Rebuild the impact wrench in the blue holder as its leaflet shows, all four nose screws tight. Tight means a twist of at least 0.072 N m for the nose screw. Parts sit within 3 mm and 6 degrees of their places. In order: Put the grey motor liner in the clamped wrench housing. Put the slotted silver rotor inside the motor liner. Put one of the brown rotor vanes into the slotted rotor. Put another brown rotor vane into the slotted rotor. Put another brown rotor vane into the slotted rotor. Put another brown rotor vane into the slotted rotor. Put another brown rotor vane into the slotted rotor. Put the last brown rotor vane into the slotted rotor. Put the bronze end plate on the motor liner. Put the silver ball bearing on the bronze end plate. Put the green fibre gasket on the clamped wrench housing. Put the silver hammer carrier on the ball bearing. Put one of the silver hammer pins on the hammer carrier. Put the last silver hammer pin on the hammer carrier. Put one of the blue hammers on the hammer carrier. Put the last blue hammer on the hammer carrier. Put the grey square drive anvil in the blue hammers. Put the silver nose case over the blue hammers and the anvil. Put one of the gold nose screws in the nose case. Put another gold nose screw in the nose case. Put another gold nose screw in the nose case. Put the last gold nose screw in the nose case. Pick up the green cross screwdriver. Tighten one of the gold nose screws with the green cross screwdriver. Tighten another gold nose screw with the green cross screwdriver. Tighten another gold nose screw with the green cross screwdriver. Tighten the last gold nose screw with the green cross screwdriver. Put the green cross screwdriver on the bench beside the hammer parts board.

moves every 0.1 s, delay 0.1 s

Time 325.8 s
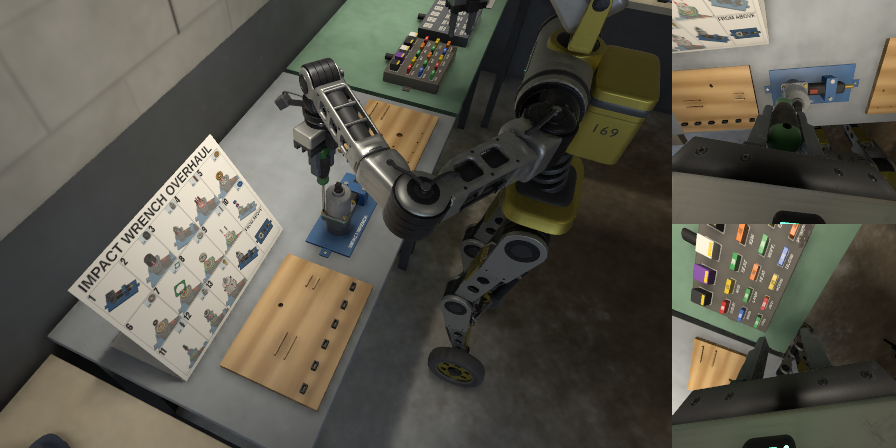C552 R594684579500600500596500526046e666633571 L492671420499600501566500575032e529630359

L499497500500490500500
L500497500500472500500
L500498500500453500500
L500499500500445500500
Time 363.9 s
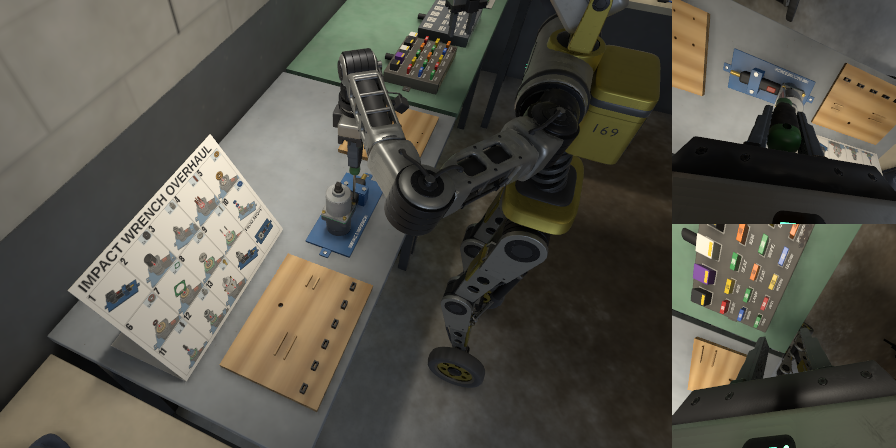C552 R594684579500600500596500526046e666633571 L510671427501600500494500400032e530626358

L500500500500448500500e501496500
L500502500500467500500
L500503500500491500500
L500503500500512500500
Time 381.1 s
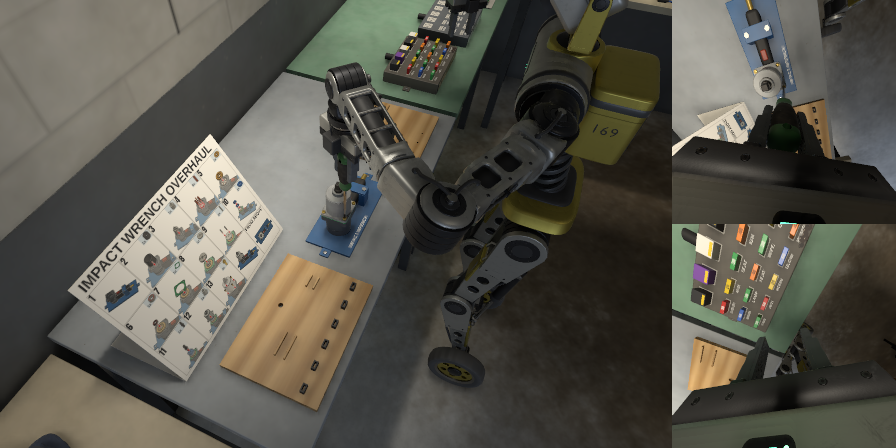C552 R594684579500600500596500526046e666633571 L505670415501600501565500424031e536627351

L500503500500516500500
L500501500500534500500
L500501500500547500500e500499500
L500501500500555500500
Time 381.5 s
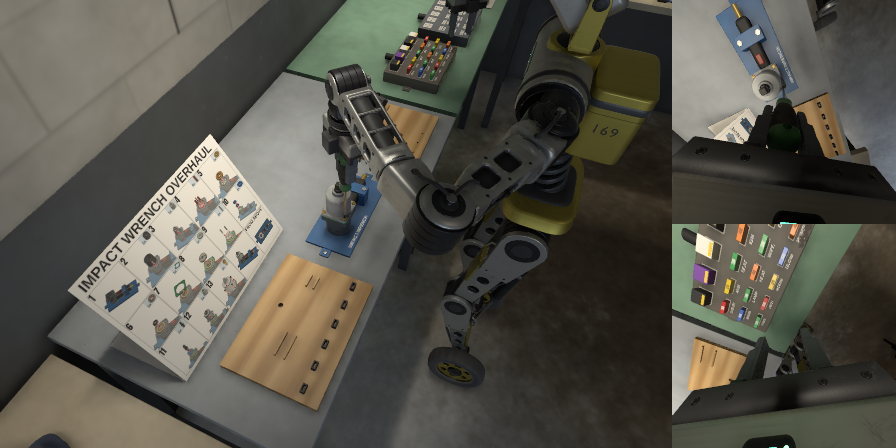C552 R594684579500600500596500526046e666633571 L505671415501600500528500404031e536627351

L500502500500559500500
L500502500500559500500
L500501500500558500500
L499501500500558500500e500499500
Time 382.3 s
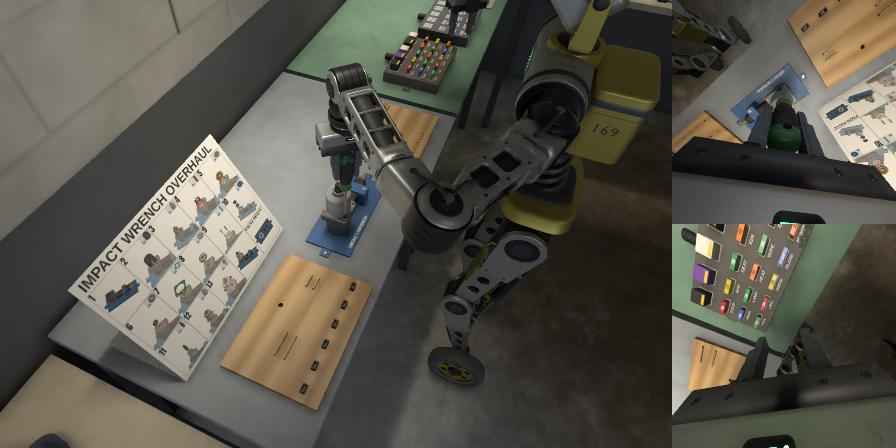C552 R594685579500600500596500526046e666633571 L505671415500600498400500495031e535628351

L499501500500558500500
L500501500500559500500
L500501500500559500500
L500501500500558500500
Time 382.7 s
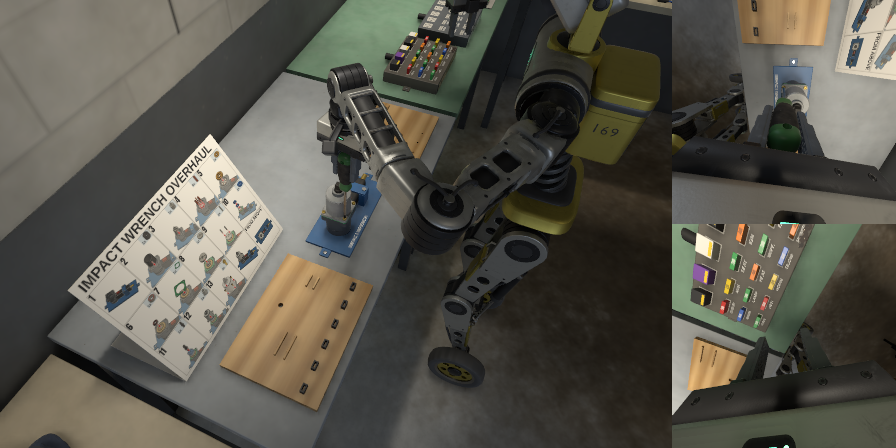C552 R594684579500600500596500526046e666633571 L505671415499600499434500575031e536628351

L500501500500558500500e502499498
L499501500500559500500
L499502500500559500500
L499502500500558500500
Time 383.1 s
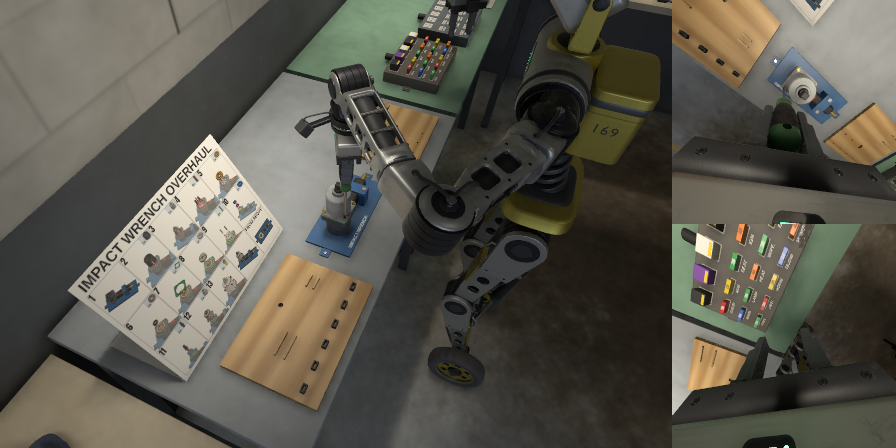C552 R595684579500600500596500526046e666633571 L505671415499600500517500599031e536629351

L500502500500558500500
L500501500500554500500
L500501500500534500500
hold
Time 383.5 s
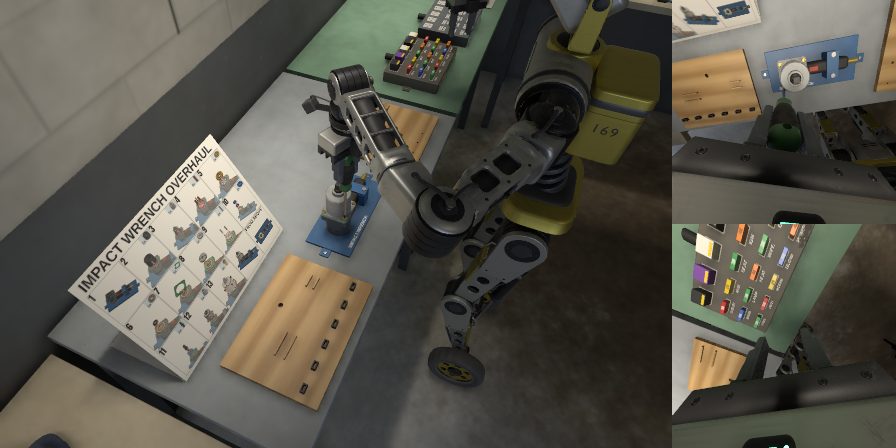C552 R594684579500600500596500526046e666633571 L505671415499600501579500562031e536630351

hold
L500501500500500500500
hold
L500501500500499500500
L500499500500497500500
L499497500500491500500e501496499
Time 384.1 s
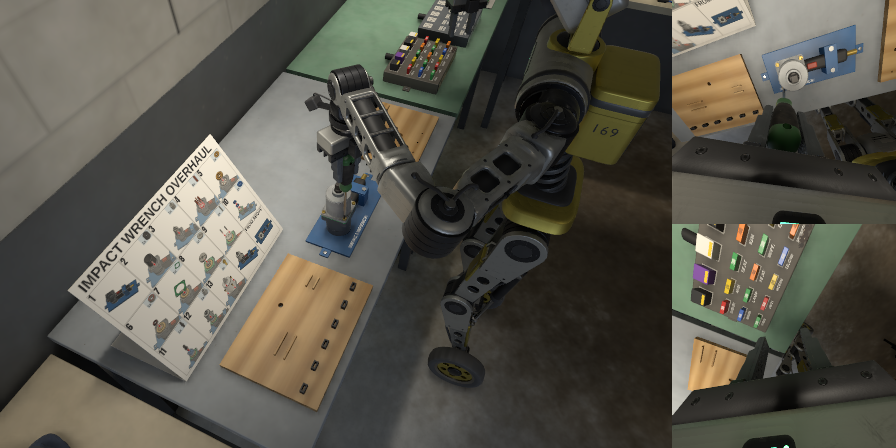C552 R594684579500600500596500526046e666633571 L505671415499600501579500561031e536630351

L499497500500472500500
L500498500500453500500
L500500500500445500500
L500500500500444500500
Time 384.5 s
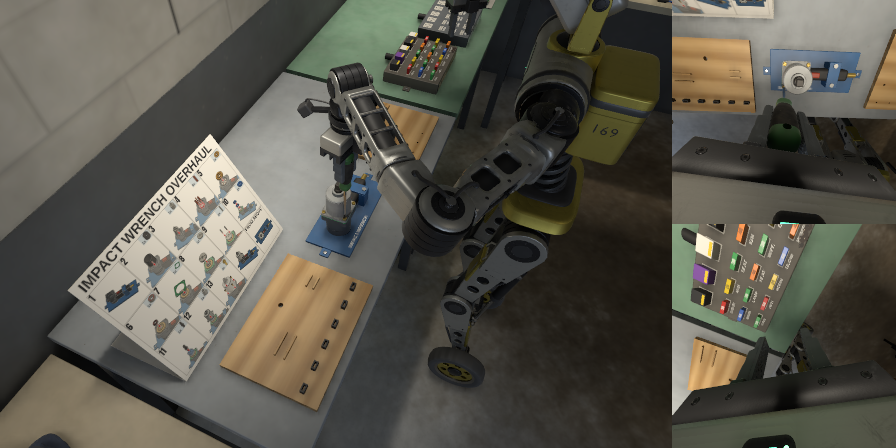C552 R594684579500600500596500526046e666633571 L504670415499600500539500592031e536629351

L500500500500444500500e500498500
L500499500500444501500
L500499500500444501500
L500500500500444500500
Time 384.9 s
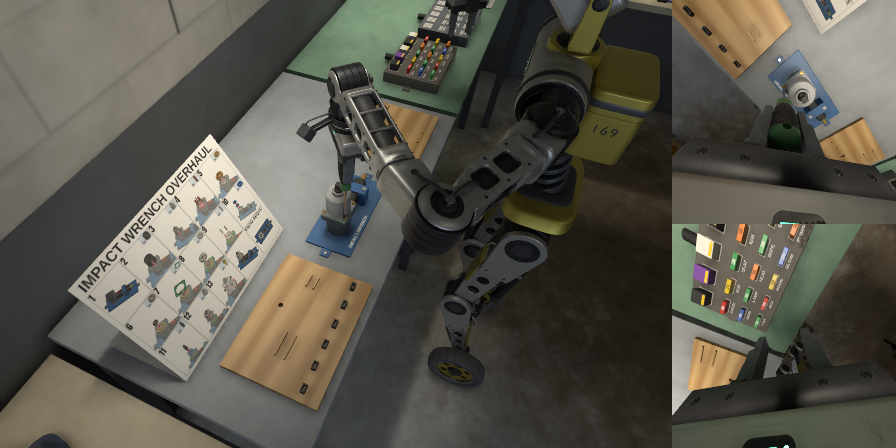C552 R594684579500600500596500526046e666633571 L504670415499600499455500589031e536628351

L500500500500444500500e500497500
L501500500500444500500
L501499500500444500500
L500500500500444500500
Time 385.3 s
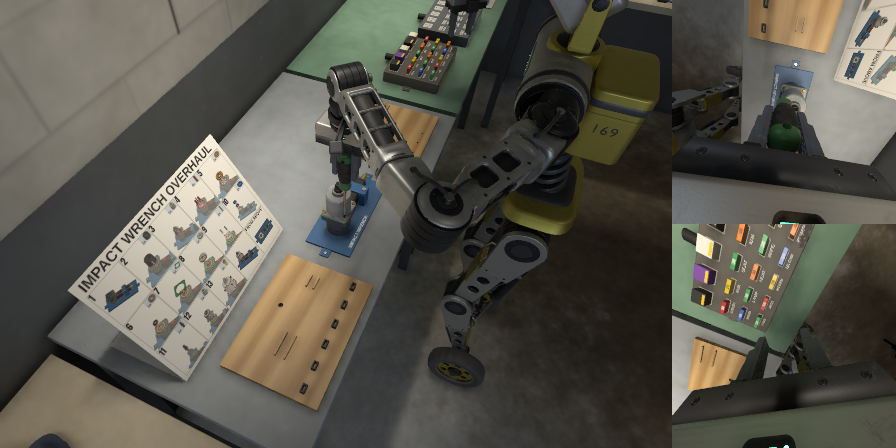C552 R594684579500600500596500526046e666633571 L505670415500600498403500524031e535628352

L500500500500444500500
L500500500500444500500e501497499
L500500500500444501500
L500499500500444501500
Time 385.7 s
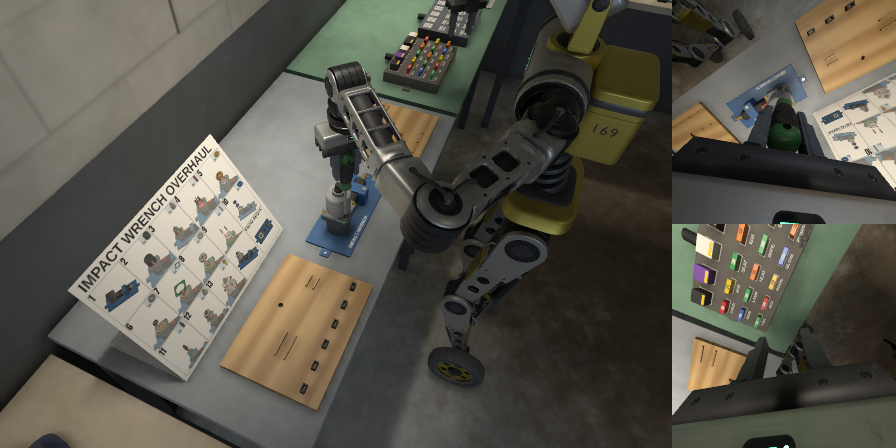C552 R594684579500600500596500526046e666633571 L505670415501600499413501451031e535627352

L500500500500444500500
L500500500500443500500
L500500500500443500500
L500499500500444500500e502498498
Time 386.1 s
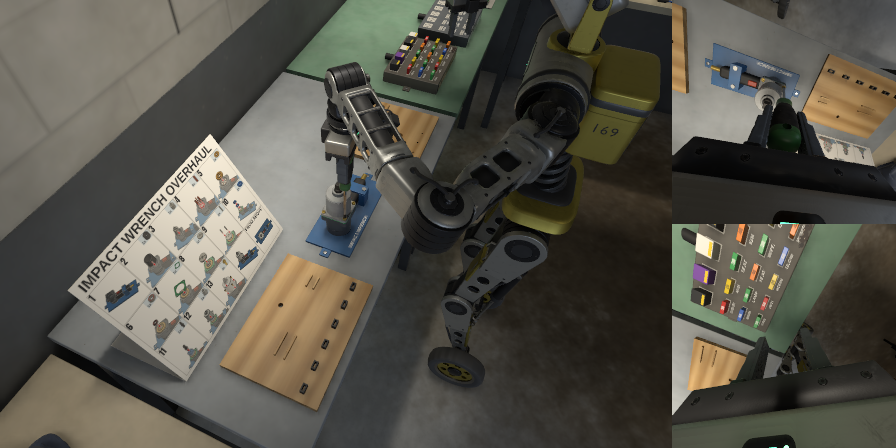C552 R594684579500600500596500526046e666633571 L505670415501600500491500400031e536628351

L500499501500444500500
L500500501500448500500
L500503500500468500500
L500504499500492500500
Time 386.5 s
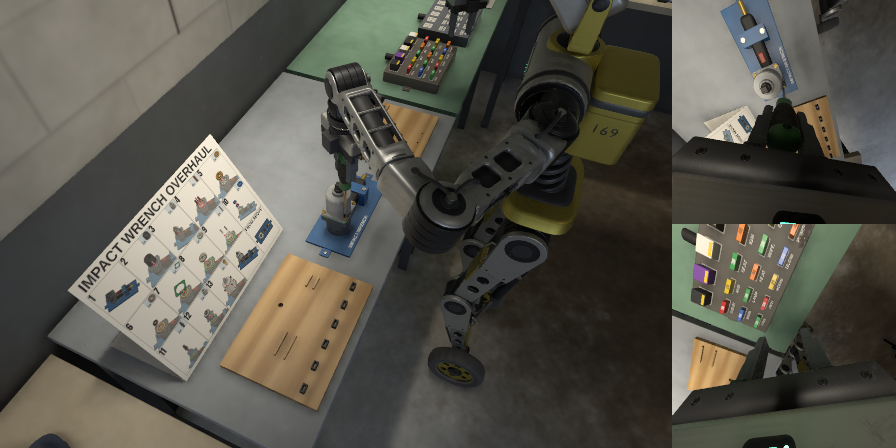C552 R594684579500600500596500526046e666633571 L505670415501600501564500423031e536627351

L500503500500516500500
L500501500500534500500
L500501500500547500500e500498500
L500501500500555500500
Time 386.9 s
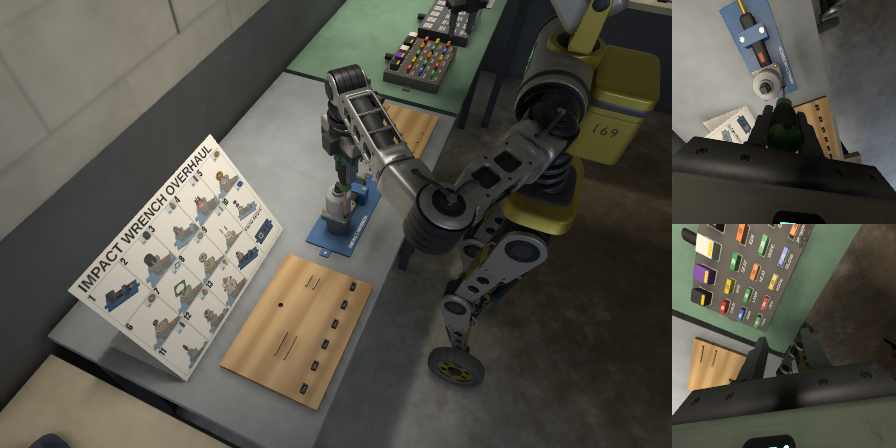C552 R594684579500600500596500526046e666633571 L505671415501600500537500407031e536627351

L500502500500558500500
L500502500500559500500
L500502500500559500500
L500501500500558500500e500500500
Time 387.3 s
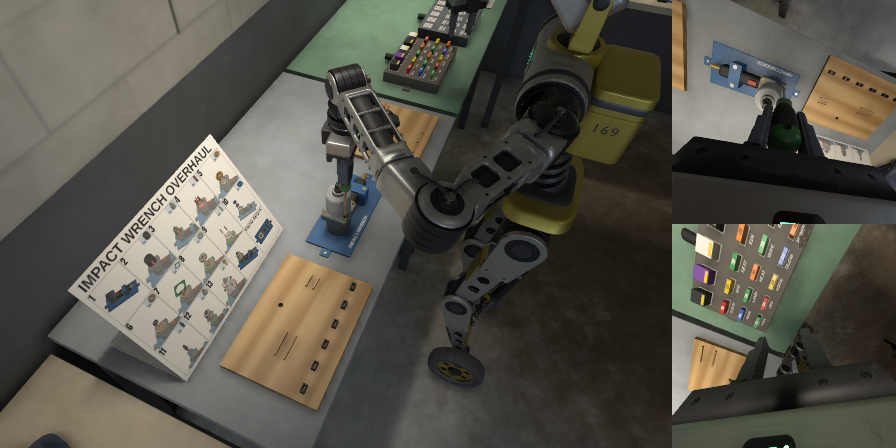C552 R595685579500600500596500526046e666633571 L505671415501600499451500413031e536628351

L500502500500558500500
L500502500500559500500
L499501500500559500500
L499501500500558499500e501498499
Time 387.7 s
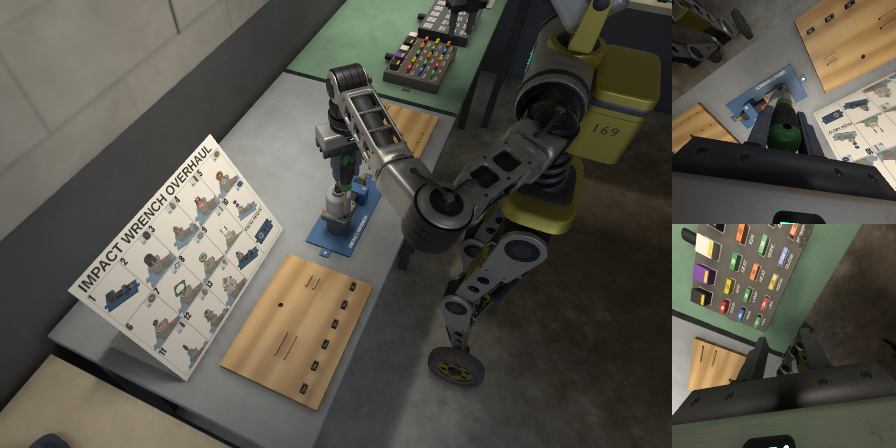C552 R595685579500600500596500526046e666633571 L505671415500600498401500484031e535628351

L499501500500558500500
L500502500500559500500
L500501500500559500500
L500501500500558500500
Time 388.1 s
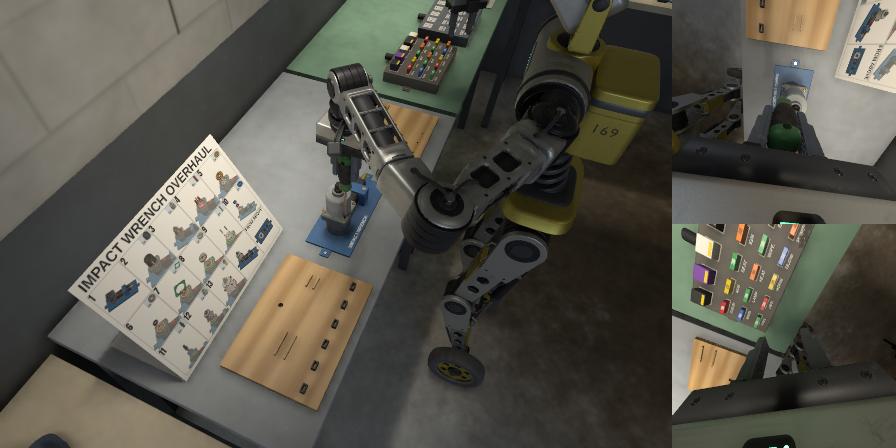C552 R595684579500600500596500526046e666633571 L505671415499600498419500558031e536628351

L500501500500558500500
L499501500500559500500e502498498
L499502500500559500500
L499502500500558500500
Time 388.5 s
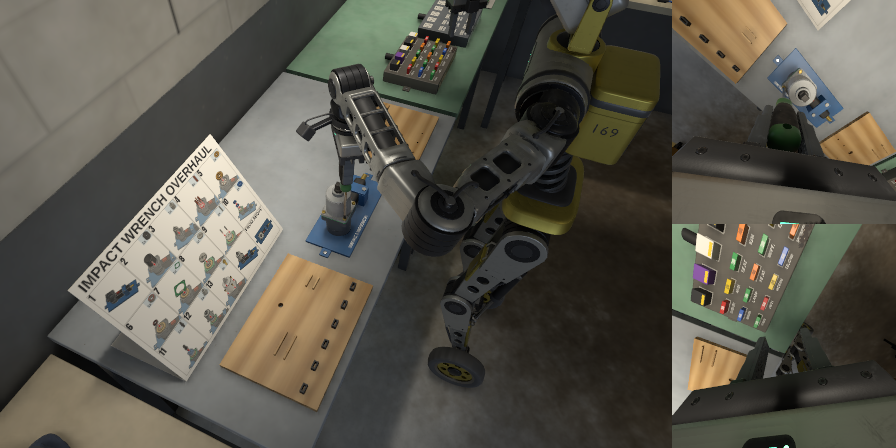C552 R594684579500600500596500526046e666633571 L505671415499600500506500600031e536628351

L500502500500558500500
L500501500500554500500
L500501500500534500500
hold
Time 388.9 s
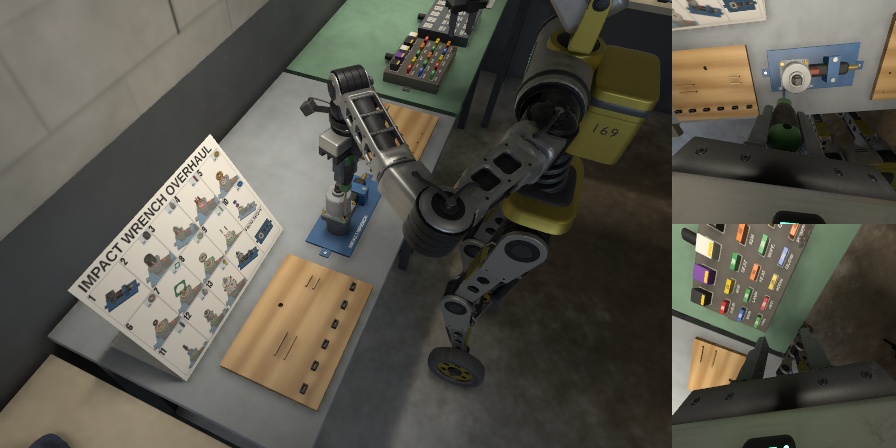C552 R594684579500600500596500526046e666633571 L505671415499600500577500564031e536629351

hold
L500501500500500500500
hold
hold
L500499500500497500500
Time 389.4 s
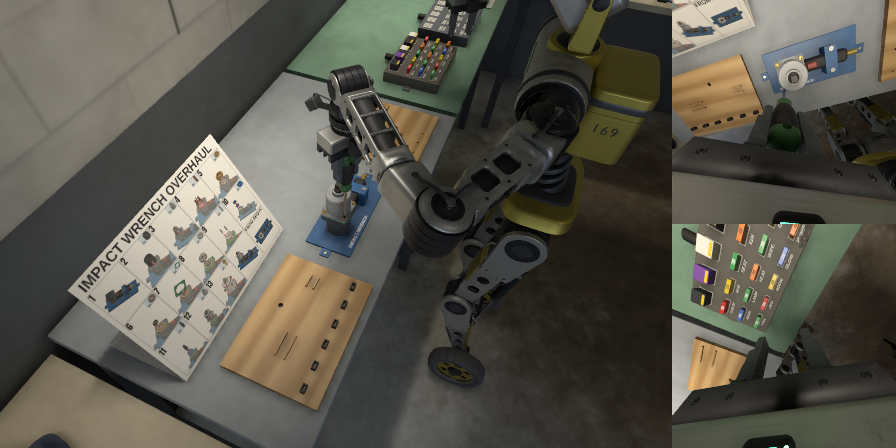C552 R594684579500600500596500526046e666633571 L505671415499600501580500560031e536629351

L500497500500490500500
L499497500500472500500
L499498500500453500500e500497500
L500499500500445500500
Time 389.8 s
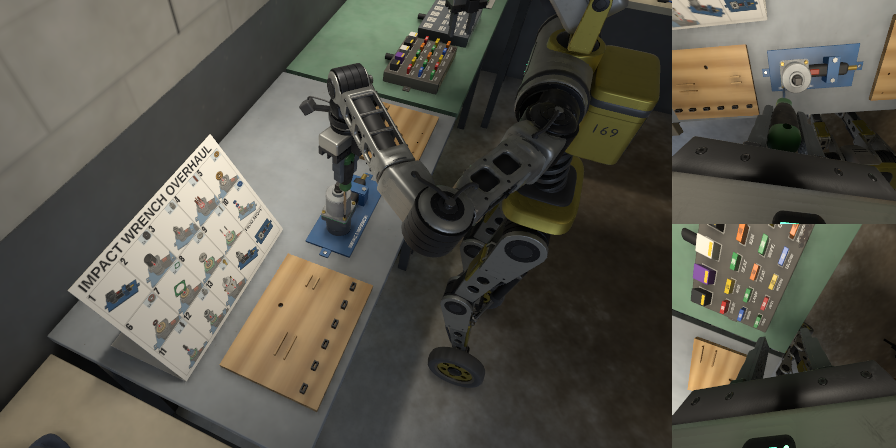C552 R594684579500600500596500526046e666633571 L504670415499600500549501587031e536629351

L500500500500444501500
L500500500500444501500
L500500500501444500500
L501500500501444500500e500497501
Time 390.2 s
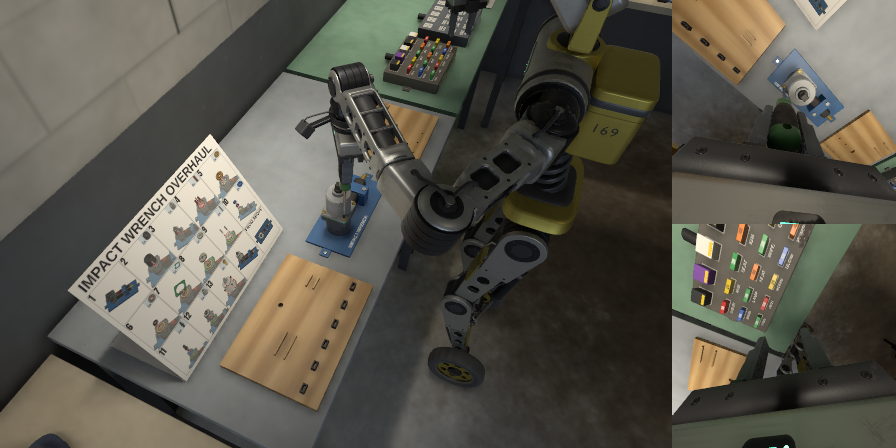C552 R594684579500600500596500526046e666633571 L504670415499600499466500594031e536629351

L501500500500444500500
L500499500500444500500
L500500500500444500500
L500500500500444500500e500498500
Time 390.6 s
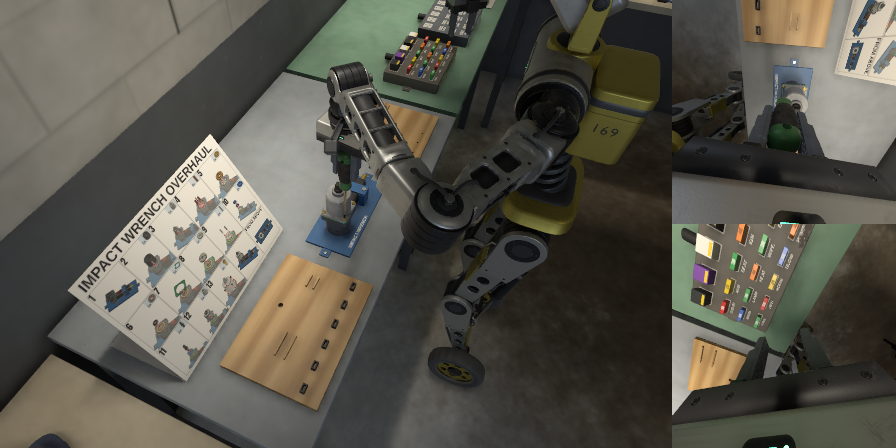C552 R594684579500600500596500526046e666633571 L505670415500600498406500535031e535628351

L500500500500444500500
L500499500500444500500
L501500500500444500500
L500500500500444500500e502497498
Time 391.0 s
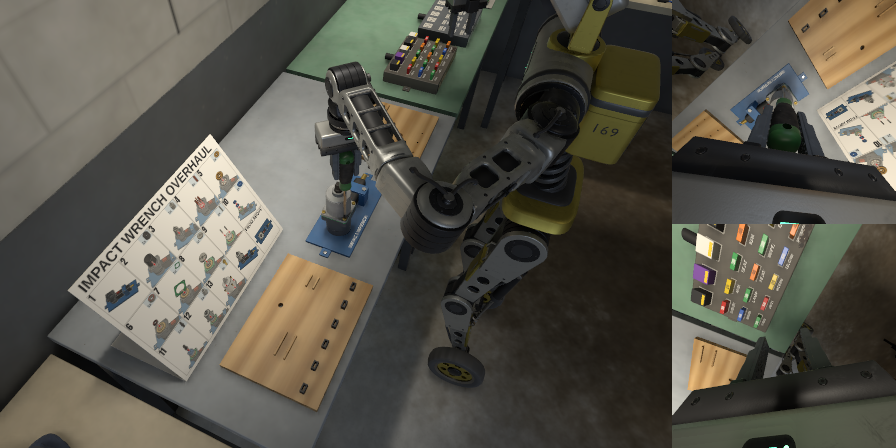C552 R594684579500600500596500526046e666633571 L505670415501600499412500452031e535628352

L500500500500444500500
L500499500500444500500
L500500500500444500500
L500500500500444500500
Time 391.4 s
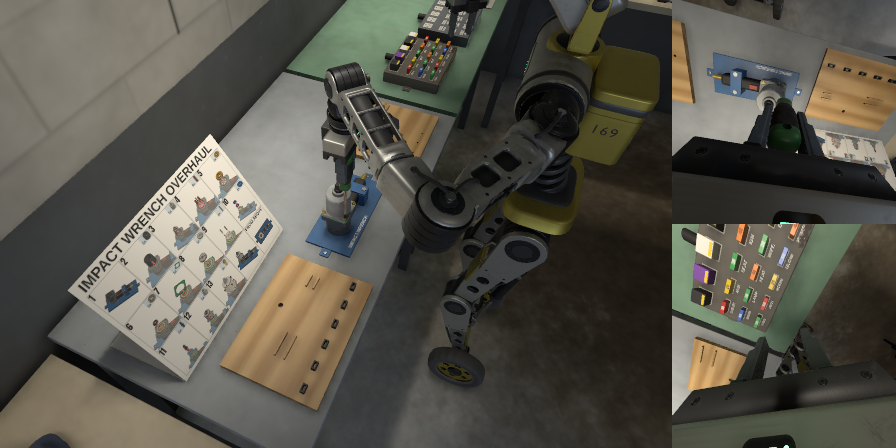C552 R594684579500600500596500526046e666634571 L505670415502600500479500402031e536627351

L500500500500444500500
L500499500499443500500e501497499
L500500500499447500500
L500502501500468500500
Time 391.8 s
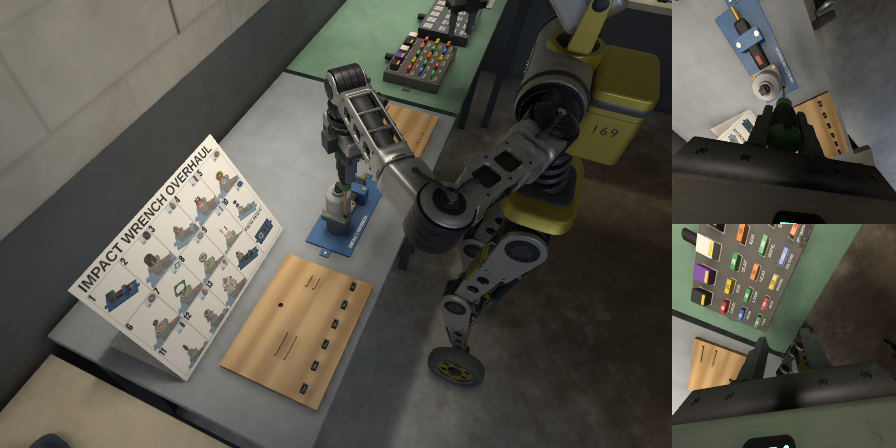C552 R594684579500600500596500526046e666633571 L505670415501600500560500420031e536627351

L500504500500492500500
L500503500500515500500
L500501500500533500500
L500501500500547500500
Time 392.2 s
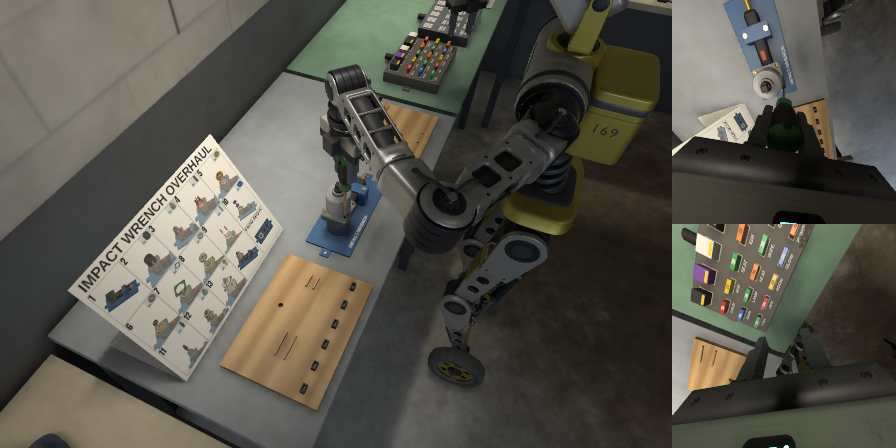C552 R594684579500600500596500526046e666633571 L505671415501600500546500411031e536627351

L500501500500556500500
L500502500500558500500e500499500
L500502500500558500500
L500502500500559500500
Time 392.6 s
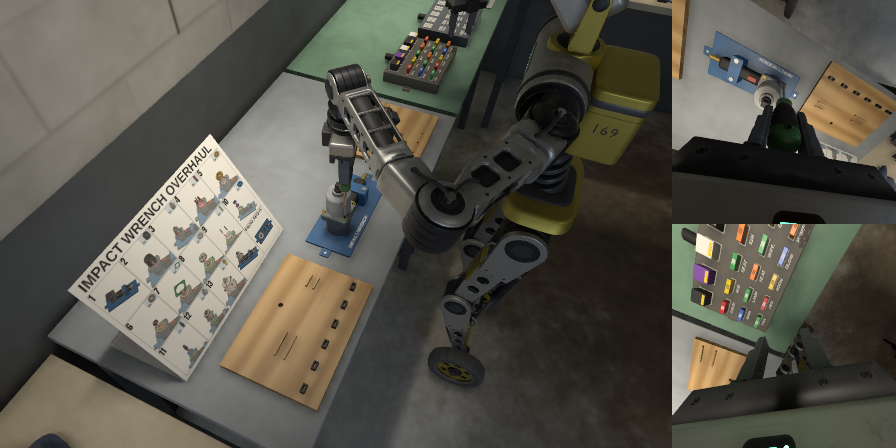C552 R595684579500600500596500526046e666633571 L505671415501600499462500408031e536627351

L500501500501559500500
L499501500501559500500
L499502500500559500500e500500500
L500501500500558500500
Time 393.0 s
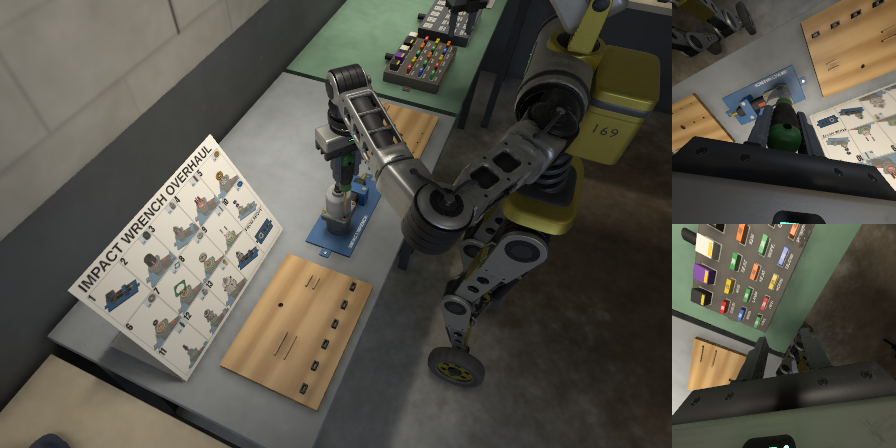C552 R594684579500600500596500526046e666633571 L505671415501600499404500473031e536628351

L500501500500558500500
L500501500500559500500
L500502500500559500500e502499498
L499501500500558500500
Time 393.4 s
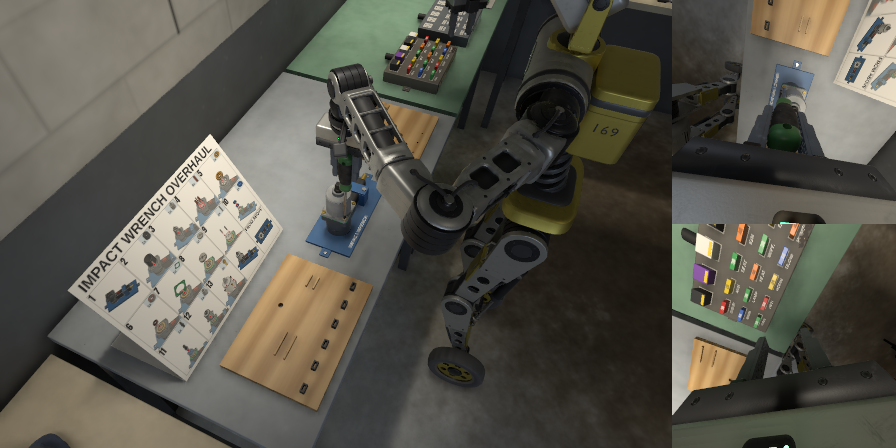C552 R594685579500600500596500526046e666633571 L505671415499600498413500549031e536628351

L499501500500558499500
L499501500500559499500
L500501500500559500500
L500501500500558500500e502498498
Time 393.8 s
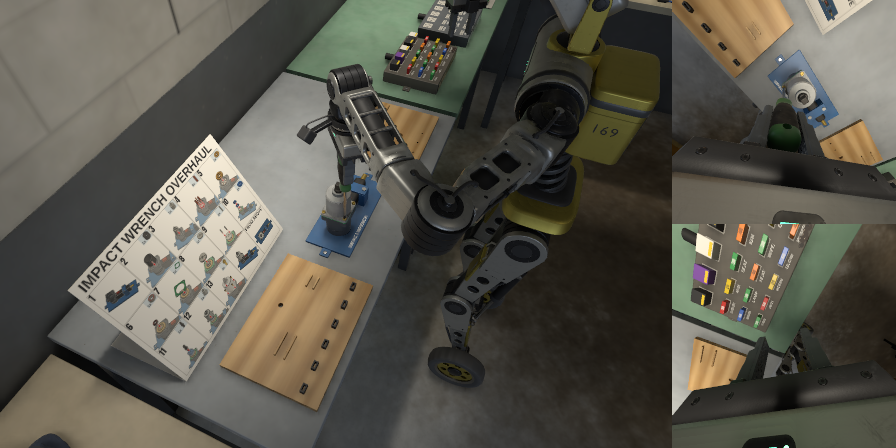C552 R594684579500600500596500526046e666633571 L504671415499600499495501600031e536629351

L500501500500558500500
L500501500500558500500
L500501500500554500500
L500501500500534500500
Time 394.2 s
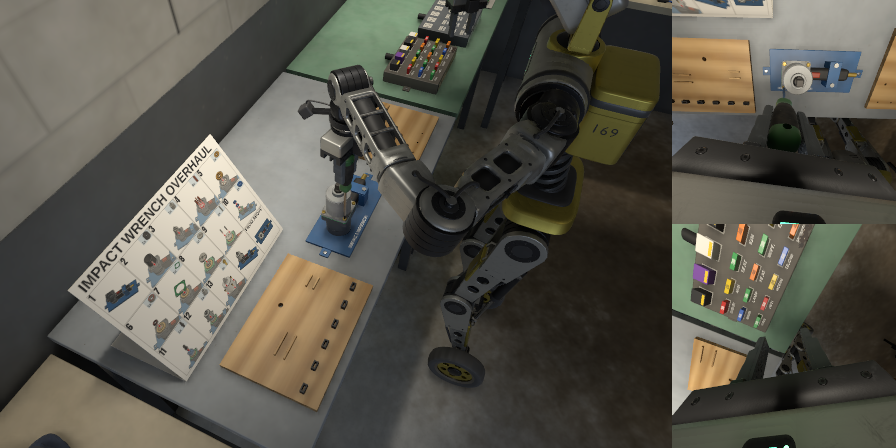C552 R594684579500600500596500526046e666633571 L505671415499600500573500568031e536629351

L500501500500512500500
hold
hold
L500499500500497500500
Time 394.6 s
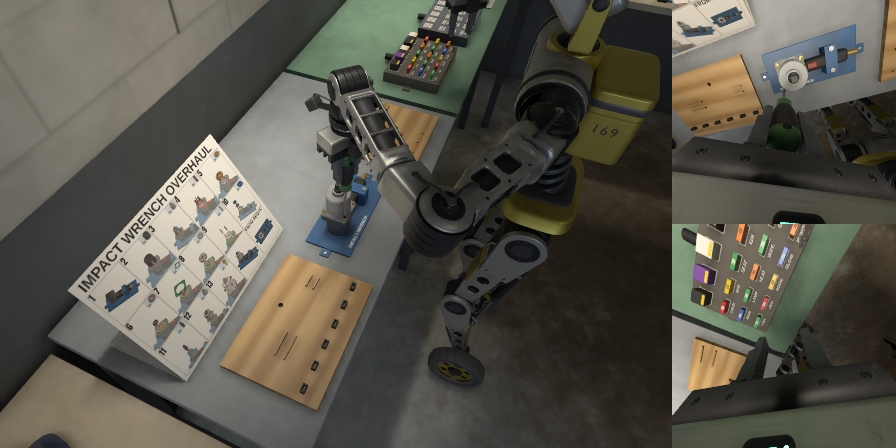C552 R594684579500600500596500526046e666633571 L505671415499600501580500560031e536629351

L500497500500490500500
L500497500500471500500
L500498500500453500500
L499500500500446500500e500497500
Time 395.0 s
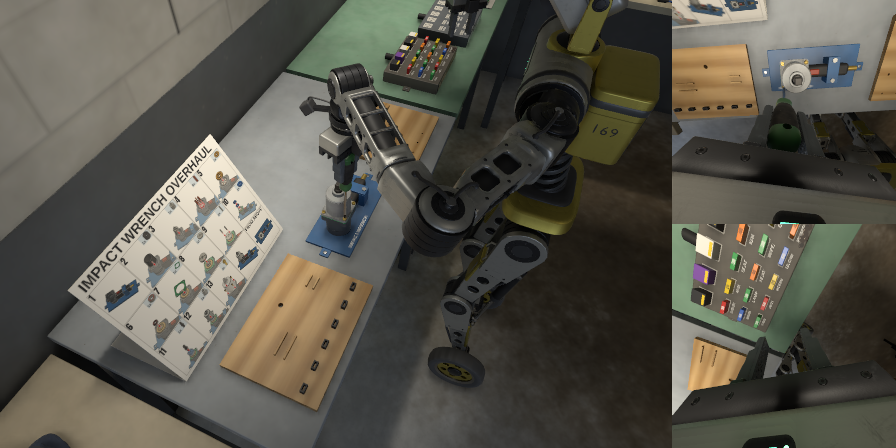C552 R594684579500600500596500526046e666633571 L505670415499600500548500587031e536629351

L499500500500444501500
L500499500500444501500
L501500500500444500500
L500500500501444500500
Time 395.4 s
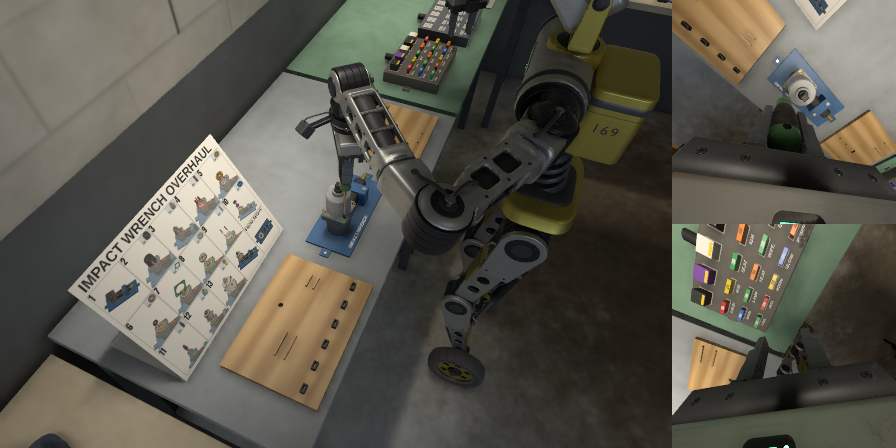C552 R594684579500600500596500526046e666633571 L505671415499600499466501594031e536628351

L500500500500444500500e500498500
L500500500500444500500
L500499500500444500500
L501499500500444500500
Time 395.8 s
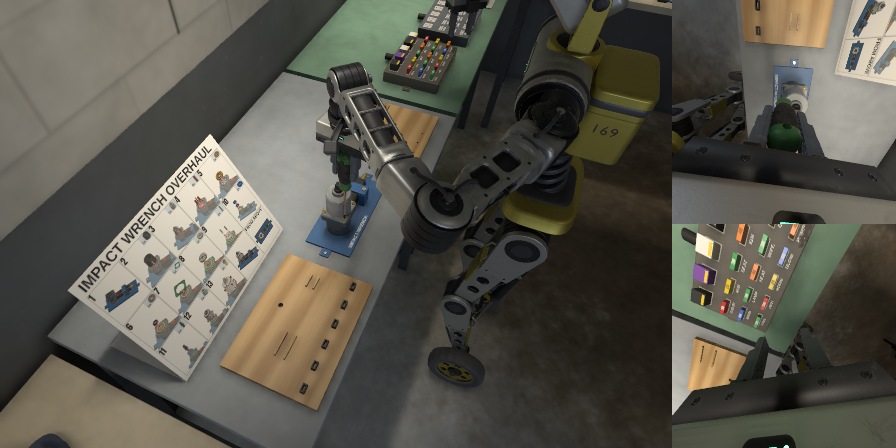C552 R594684579500600500596500526046e666633571 L504671415500600498406501535031e535628351

L501500500500444500500e500496501
L500500500500444500500
L500499500500444501500
L500500500500444500500
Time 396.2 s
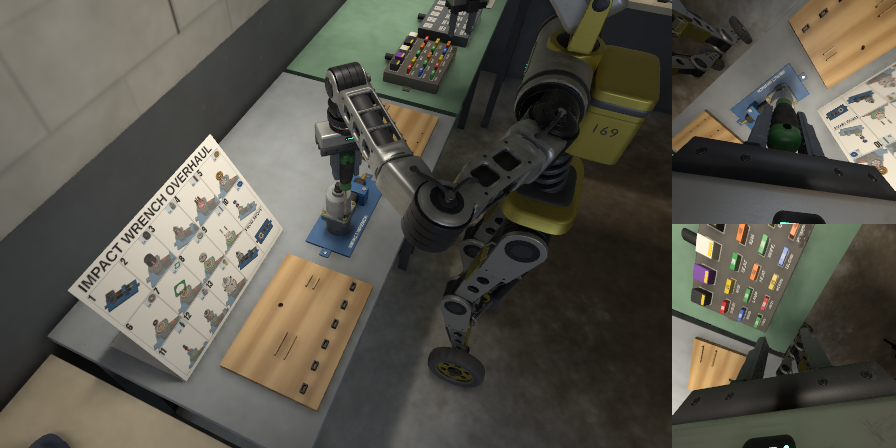C552 R594684579500600500596500526046e666633571 L505670415501600499412500452031e536627351

L500500500500444500500
L500500500500444500500
L500500500500444500500e501496500
L500500500500444500500
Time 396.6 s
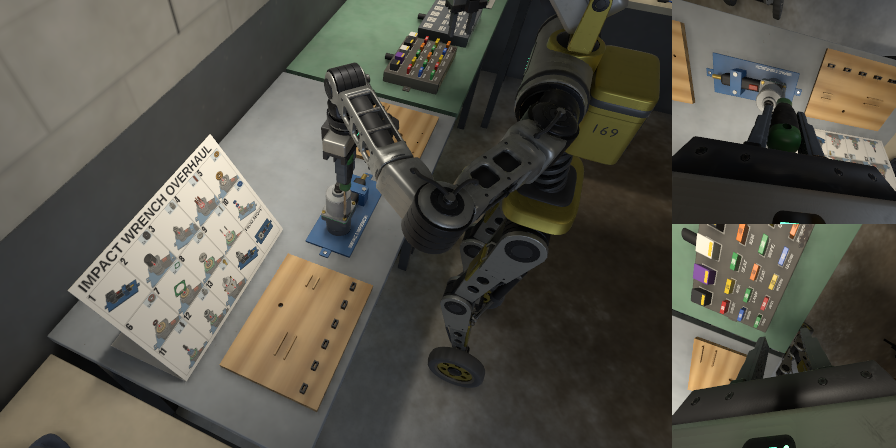C552 R594684579500600500596500526046e666633571 L505671415502600500479500402031e536627351

L500499500500444500500
L500500500500444500500
L500500500500448500500
L500502500500468500500
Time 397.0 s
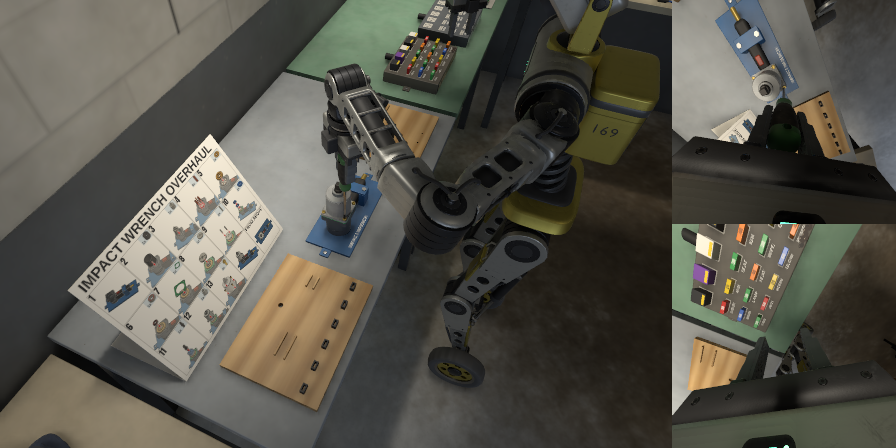C552 R594684579500600500596500526046e666633571 L505671415501600501559500419031e537627350

L500504501500491500500
L500503501500514500500
L500501500500533500500
L500501500500547500500
